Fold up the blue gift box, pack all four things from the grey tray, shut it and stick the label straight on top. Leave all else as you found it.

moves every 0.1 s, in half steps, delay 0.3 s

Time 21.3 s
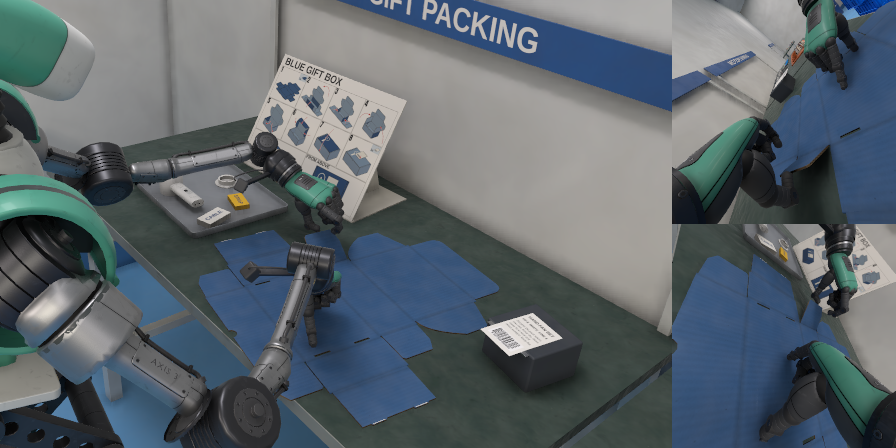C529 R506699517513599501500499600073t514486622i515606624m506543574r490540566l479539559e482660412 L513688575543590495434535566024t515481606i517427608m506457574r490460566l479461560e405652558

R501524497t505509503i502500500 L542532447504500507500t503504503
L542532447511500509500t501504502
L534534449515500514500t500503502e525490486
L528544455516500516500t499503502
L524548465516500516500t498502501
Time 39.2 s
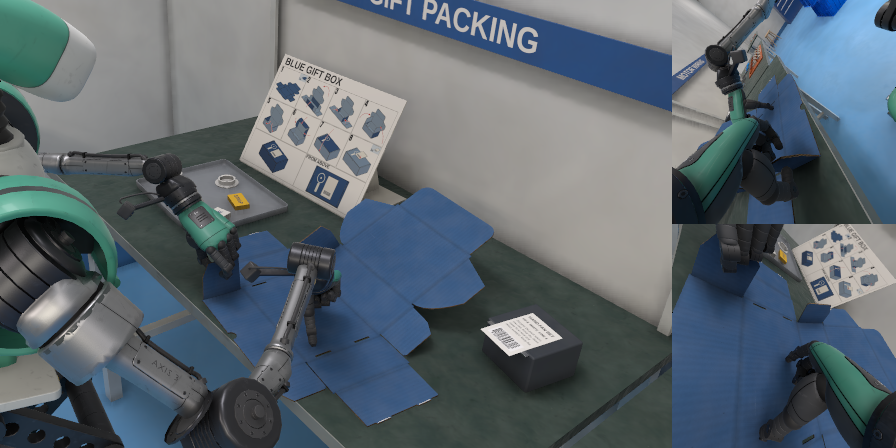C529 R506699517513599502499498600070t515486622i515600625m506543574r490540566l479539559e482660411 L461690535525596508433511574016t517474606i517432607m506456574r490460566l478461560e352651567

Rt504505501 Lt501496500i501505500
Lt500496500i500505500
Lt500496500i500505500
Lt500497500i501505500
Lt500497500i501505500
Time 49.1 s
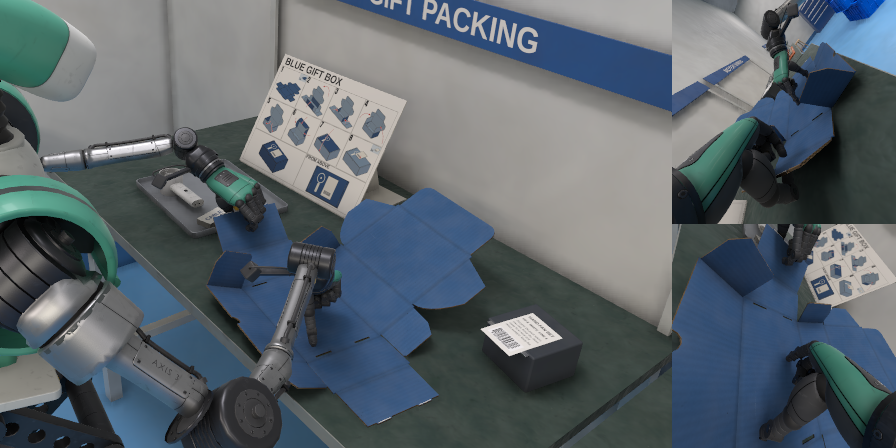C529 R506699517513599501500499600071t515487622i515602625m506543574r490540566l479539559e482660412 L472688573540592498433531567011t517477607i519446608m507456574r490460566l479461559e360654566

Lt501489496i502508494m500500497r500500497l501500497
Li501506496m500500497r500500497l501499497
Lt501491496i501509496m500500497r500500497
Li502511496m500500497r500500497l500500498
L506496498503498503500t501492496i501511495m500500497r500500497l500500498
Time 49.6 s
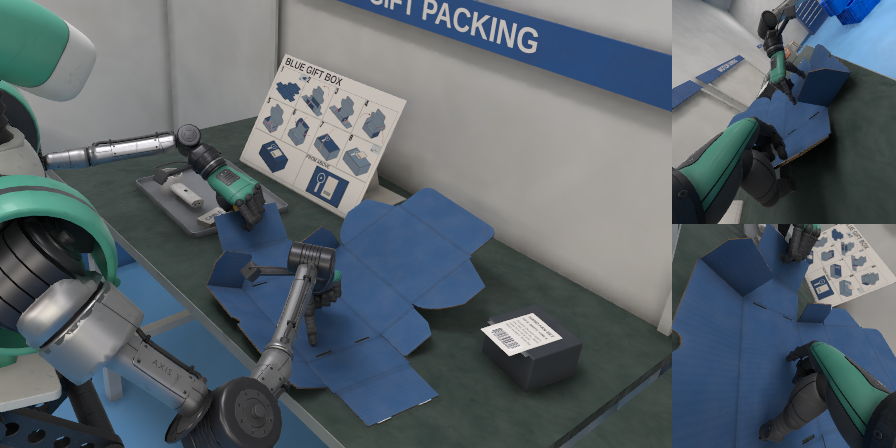C529 R506699517513599501500499600071t515487622i515602625m506543574r490540566l479539559e482660412 L471688574537593497434529569000t518468605i520450604m507456571r490460563l479461557e362653567

L513476487512498511500m500500497l500500498
L522458476519500519500t501492494m500500497r500499497l500499498
L526452471522500522500i502512492m500500497l500499498
L527454466522498522500
L528458462521498520500m500499498r500499499l500499499
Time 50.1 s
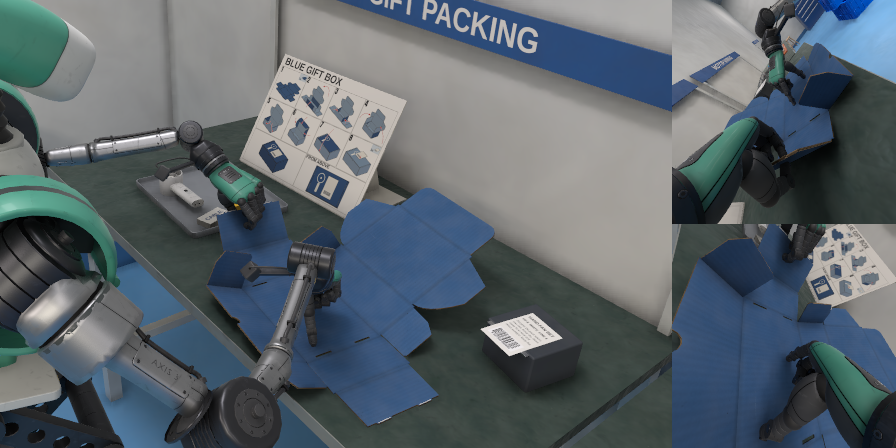C529 R506699517513599501500499600071t515487622i515602625m506543574r490540566l479539559e482660412 L472685572533595502432522570000t517466607i520450607m507456566r490460559l479460553e362652568

L530464457521500520500
L533470454521500520500
L535474451521498520500r499499499
L536480448521498520500
L536486448519500519500
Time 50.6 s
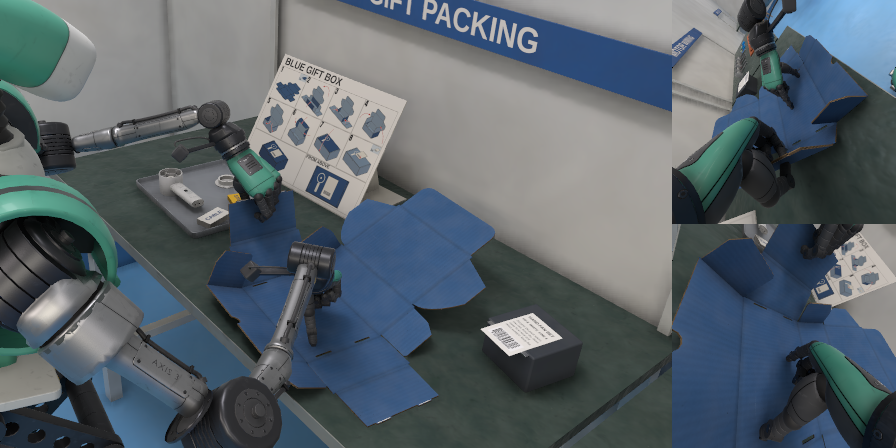C529 R506699517513599501500499600071t515487622i515602625m506543574r490540566l479539559e482660412 L478674562514597521431494572000t517466607i520451607m507454564r490459557l478458551e375647571

L536494448513500513500
L536502448507500508500
L534506449504500505500
L532508456501500504500
L521504474
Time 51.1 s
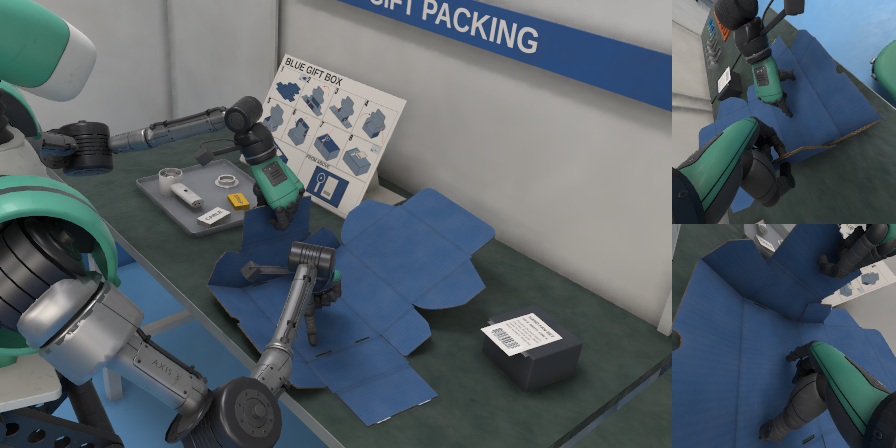C529 R506699517513599501500499600071t515487622i515602625m506543574r490540566l479539559e482660412 L486670549499593537433472569000t517466607i520451607m507454563r490458556l478458551e394645569

hold
L504498501498498501500
hold
hold
hold
hold
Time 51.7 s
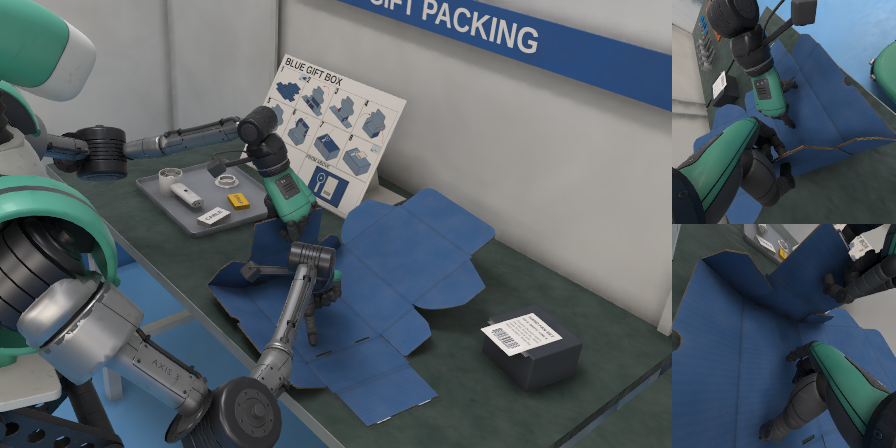C529 R506699517513599501500499600071t515487622i515602625m506543574r490540566l479539559e482660412 L491671542497592539434469569000t517467607i520452607m507453564r490458556l478458551e403645564

hold
hold
Ri503489503
hold
hold
hold
hold
Ri502490502
hold
hold
hold
Ri502489503
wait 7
L494496521497500497500t500493495i501507494r500499500
Ri502490502 L482492542494500496500t500498499i500502499m500501500r500499500
L475492554492500494500t500501500i500499500m500500501r500501500
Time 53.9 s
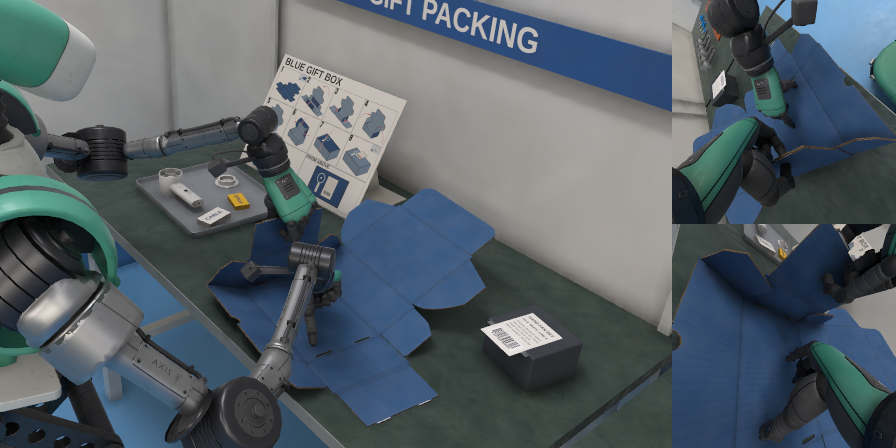C529 R506699517513599501500499600071t515487622i515602625m506543574r490540566l479539559e482660412 L491671542497592539434469568000t517467608i520452607m507453564r490458556l478458551e403645564

L476496556489500491500t500502500i500499501r500501500
L474500557482500485500t500502499i500498500
Ri502489503 L470504556474500479500t500503500i500498501
L468502557471500476500t500506500i499492501m500501501r500500502l500501501
L469496554473500475500t499509500i498484501m500501504r500500504l501502503
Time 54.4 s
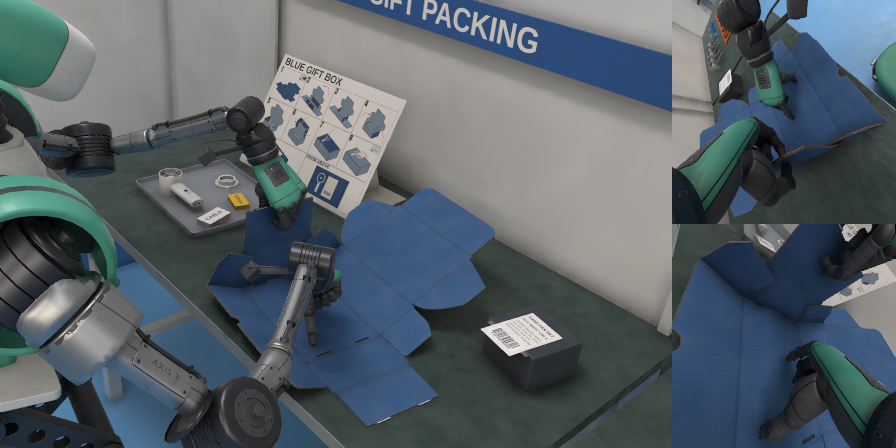C529 R506699517513599501500499600071t515487622i515602625m506543574r490540566l479539559e482660412 L486669551502594534433475570001t518468608i520451607m507454564r490458556l478458551e394645568

L476474543479500481500t498512501i497480500m500501505r500501503l501502506
L486454528485498486500t498510501i498484499m499501505r500501506
L497450499491488492500t499504499m499501505e482484510
L503464472493478498500t500499498i499497500m500501504r500501504l500500502
Ri501490502 L507486458492470501500t501496498m500501503r500500502l500500502
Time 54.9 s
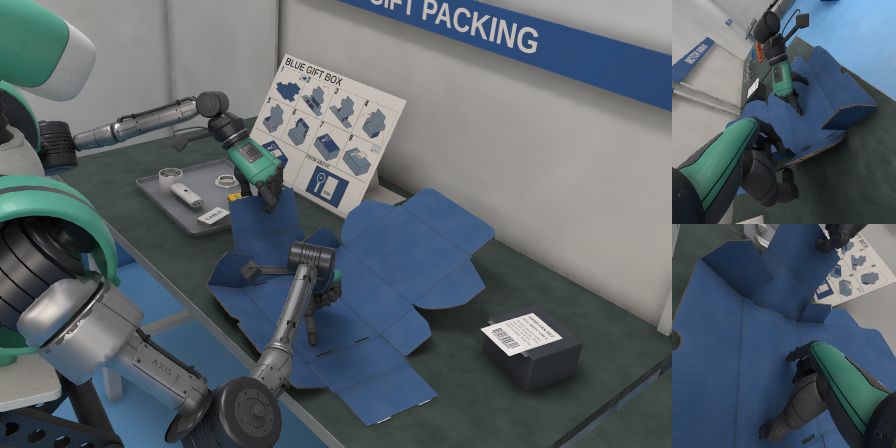C529 R506699517513599501500499600070t515487622i515602625m506543574r490540566l479539559e482660412 L478667563521597513431506572018t517479608i518436608m507455568r490459560l479460554e375647572

L507506458492464501500r500500502
L508516460492462501500
L507518462492462501500t500499500
L506518460492462501500
L506518460492462501500
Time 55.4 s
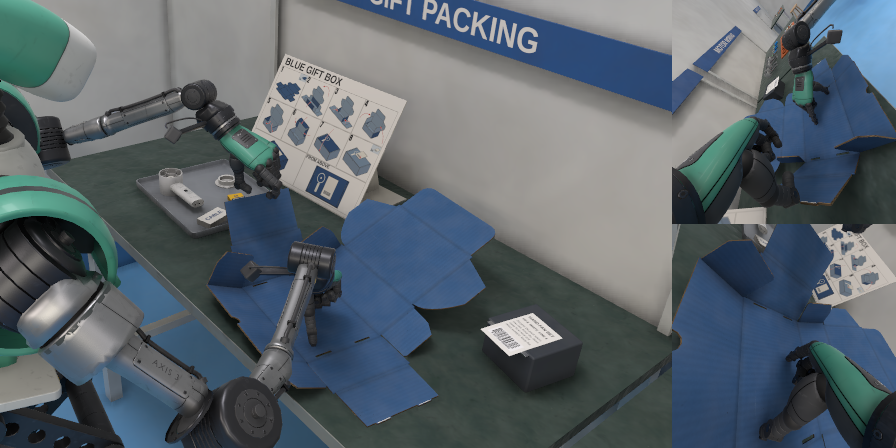C529 R506699517513599501500499600070t515487622i515602625m506543574r490540566l479539559e482660412 L478660558523597510420513558024t516481607i516427608m506456574r490460565l479461559e371645573

L506520460492462501500
L504520461492462501500
L503520463492462501500
L500522462492462501500
L498522463494462500500
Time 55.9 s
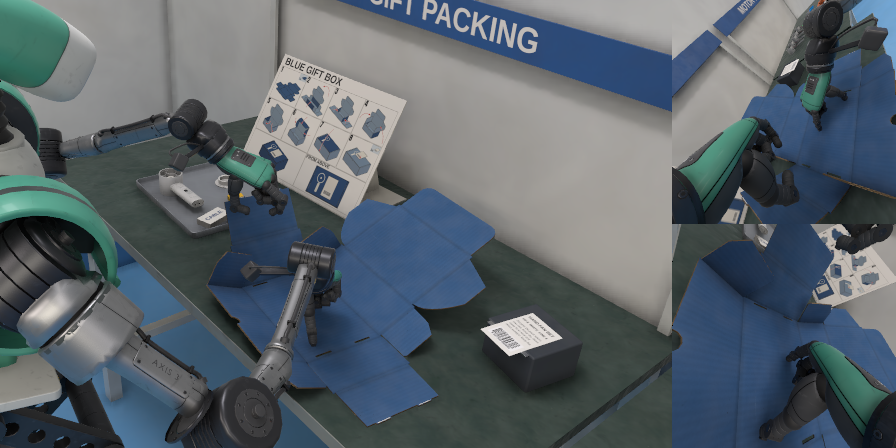C529 R506699517513599501500499600070t515487622i515602625m506543574r490540566l479539559e482660412 L479665546518598510404516523023t516479606i516427608m506456574r490460566l479461559e371650570

L495522464494462500500
L495522464492462501500
L493524465492462501500
Ri502489503 L493524465492462501500
L491524465494464500500
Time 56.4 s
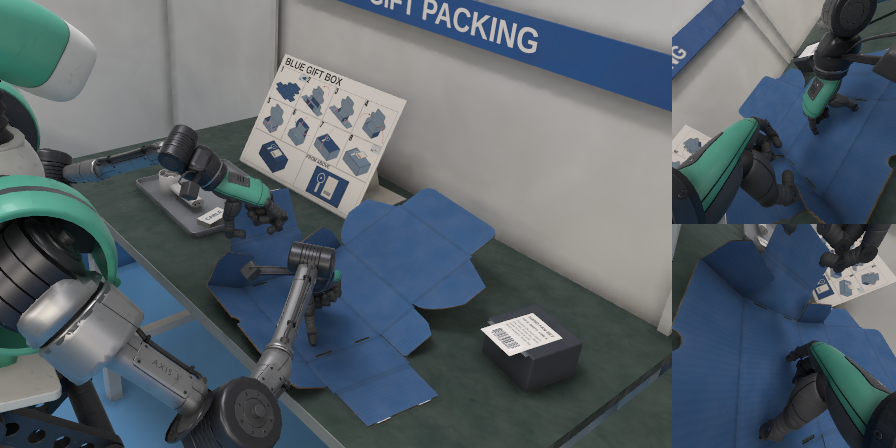C529 R506699517513599501500499600070t515487622i515602625m506543574r490540566l479539559e482660412 L478670536515598509402516487023t517479606i516427608m506456574r490460566l479461559e376659563

L480534464499472492500
L469546462506482486500
L458554461512488479500
Ri502490502 L455560464515492474500
L465570471514494472500
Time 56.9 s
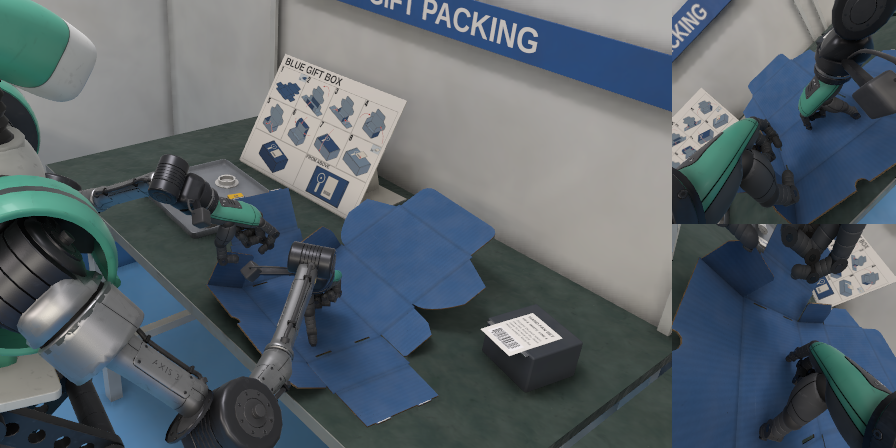C529 R506699517513599501500499600070t515487622i515602625m506543574r490540566l479539559e482660412 L475676526515598508412517456023t517479606i516427608m506456574r490460566l479461559e379667554

L480572483515494474500
L491548492510496484500
L497520499
L503504503
hold
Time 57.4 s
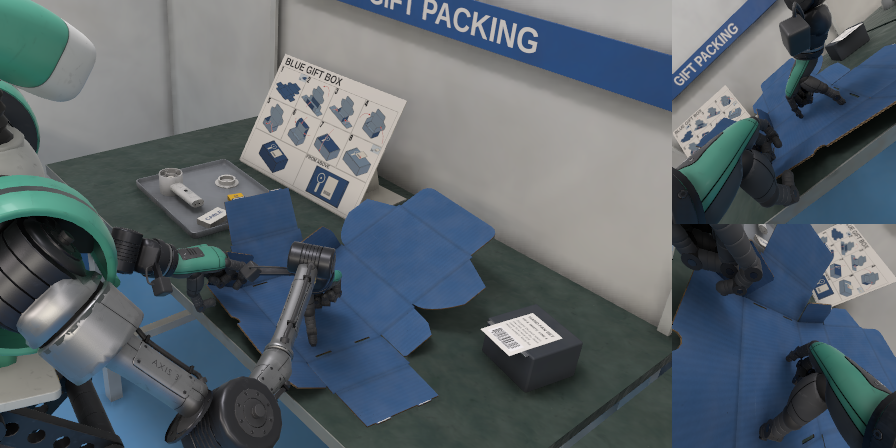C529 R506699517513599501500499600070t515487622i515602625m506543574r490540566l479539559e482660412 L466691518533592520421539452023t516479606i516427608m506456574r490460566l479461559e362671548

hold
L503500501
hold
L502498499
Le504496505
L503500501
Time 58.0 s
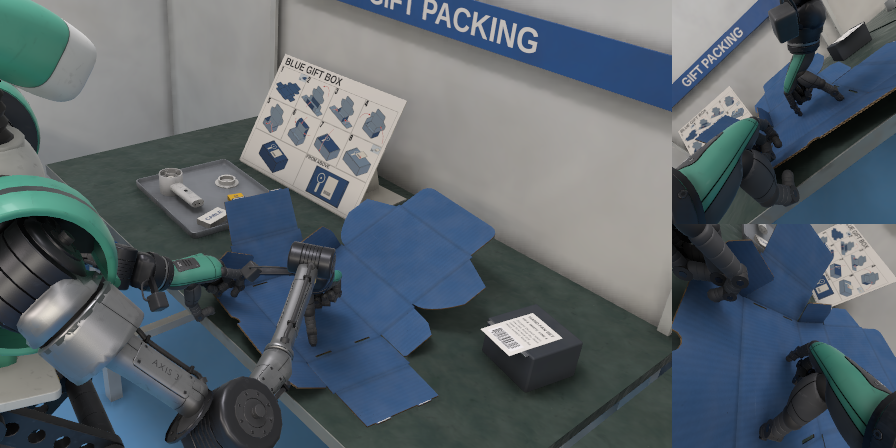C529 R506699517513599501500499600070t515487622i515602625m506543574r490540566l479539559e482660412 L466695518537590523424544452023t516479606i516427608m506456574r490460566l479461559e361671548

hold
hold
L513508508
L524514515
L531516519
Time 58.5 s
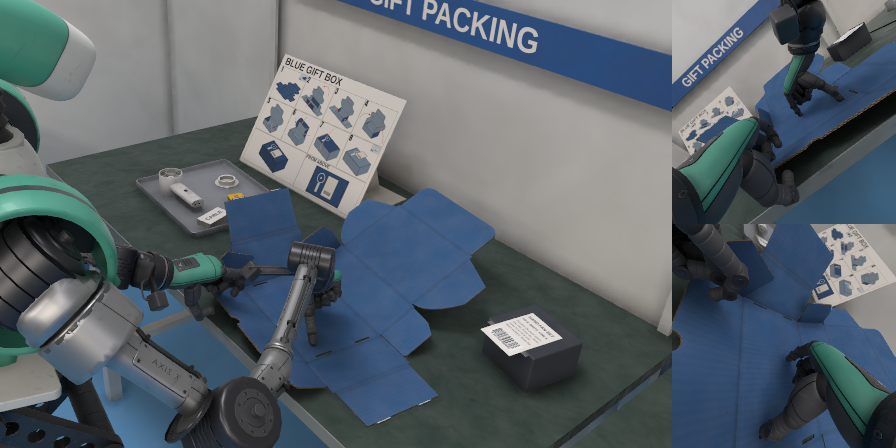C529 R506699517513599501500499600070t515487622i515602625m506543574r490540566l479539559e482660412 L466694517537590523424544452023t516479606i516427608m506456574r490460566l479461559e361671548

L530512520
L526490517
L526466515
L528454516
L533456519
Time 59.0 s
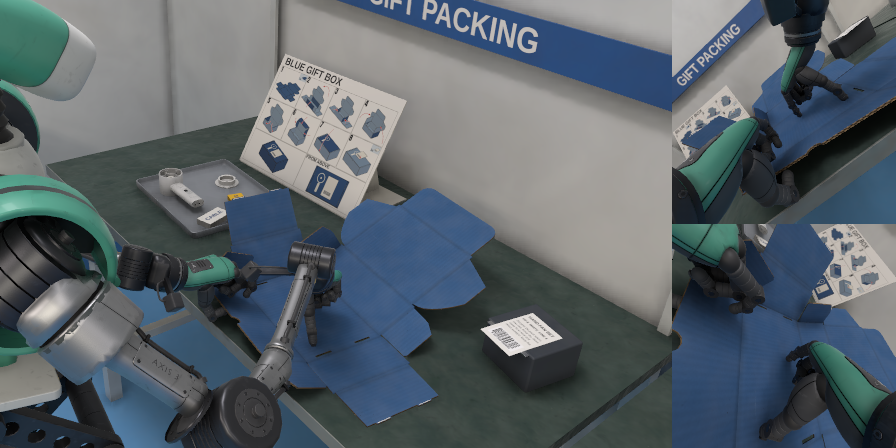C529 R506699517513599501500499600070t515487622i515602625m506543574r490540566l479539559e482660412 L471697521537590523424544452023t516479606i516427608m506456574r490460566l479461559e364671548

L539462523t500498499e533494512
L542470526e535492512
L547478529e534494508
L547488529e531494505
L531494519t500497498
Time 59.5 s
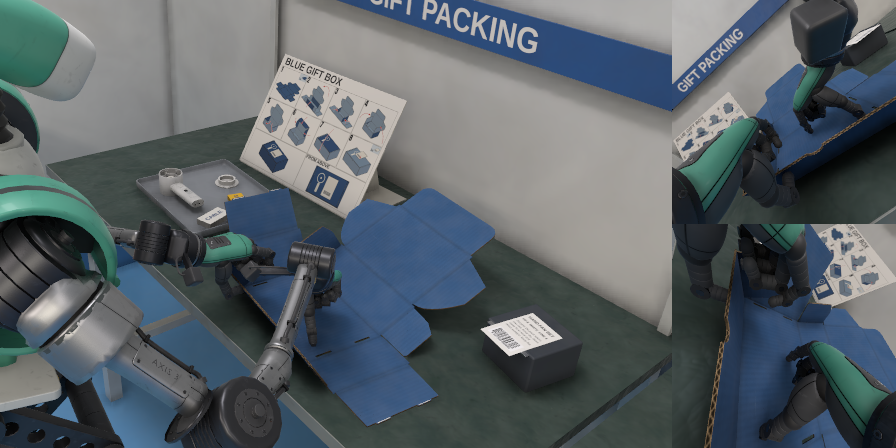C529 R506699517513599501500499600070t515487622i515602625m506543574r490540566l479539559e482660412 L479687526537590523424544453024t516481607i516427608m506456574r490460566l479461559e371670550

Lt500496498
hold
hold
Lt500495498
L508502504499500503500t499500499i499494500
L508502506494500508500t497507508i499489508
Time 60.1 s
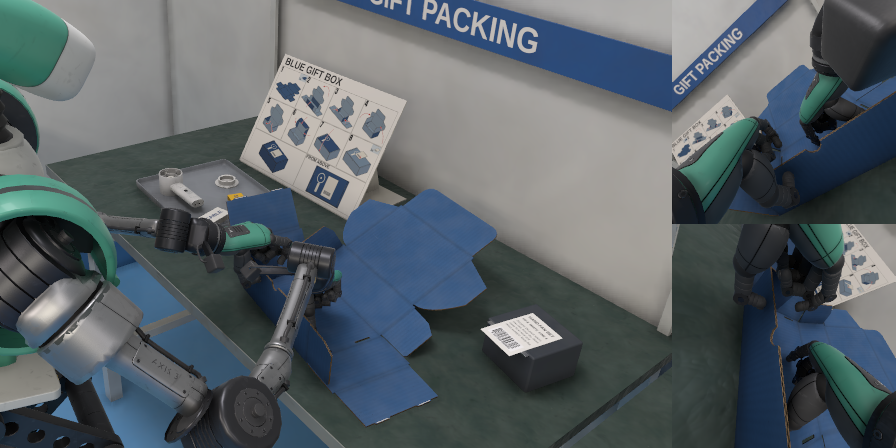C529 R506699517513599501500499600070t515488622i515602625m506543574r490540566l479539559e482660412 L486684530537590523424544452024t516481607i516427608m506456574r490460566l479461559e376669551

L509502508492500513500t497513516i499484517
L509506508490500516500t493518516i500483515
L508508506491500518500t494517509i500487509
L508508504491500518500t503514502i500486501
L506506506490500516500i500490498
L506506504490502516500t507504499
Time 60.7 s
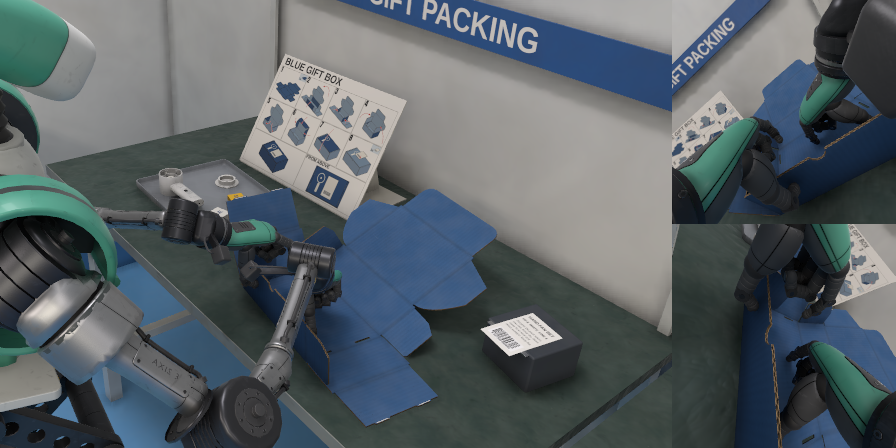C529 R506699517513599501500499600070t515488622i515602625m506543574r490540566l479539559e482660412 L487684531530594518420535451049t513497622i515409624m506456574r490460566l479461559e379669551

L505508503490502516500t504501499
L504512501488500521500t503500499
L502520499486500523500t502499500
L500524500486500523500t502498501
L498526501485500526500t502496501
